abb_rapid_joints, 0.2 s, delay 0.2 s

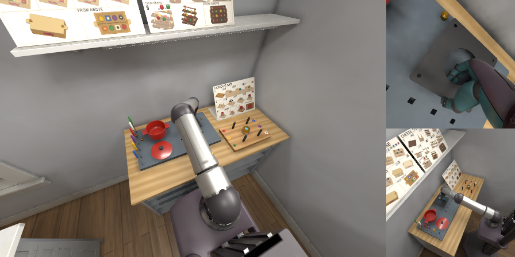R joints -1 74 -35 55 45 55 -35, 656 -140 52, -49 0 -87, 87 0 -49, 36, tips 15 21 125, 23 72 126, 6 73 125, -10 40 66, -21 39 60. Torso joints 811. Base. Camera 15 123 833, 60 -26 -76, -39 -92 0
MoveAbsJ [-1.0,74.4,-35.4,54.9,44.6,54.6,-34.8], vmax, fine, tool0;
g_MoveTo 36.0;
Set_thumb [14.7,21.4,124.7];
Set_index [23.4,72.2,125.7];
Set_middle [6.3,72.5,125.4];
Set_ring [-9.7,40.3,66.0];
Set_little [-21.3,39.3,59.5];
Set_torso [810.6];
Set_base [0.0,0.0,0.0];

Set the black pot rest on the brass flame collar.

g_MoveTo 20.9;
Set_thumb [14.7,30.8,124.7];
Set_index [23.5,64.1,125.9];
Set_middle [6.3,63.4,125.5];
Set_ring [-10.7,40.3,66.0];
Set_little [-21.3,38.4,59.5];
Set_base [0.0,0.1,0.0];
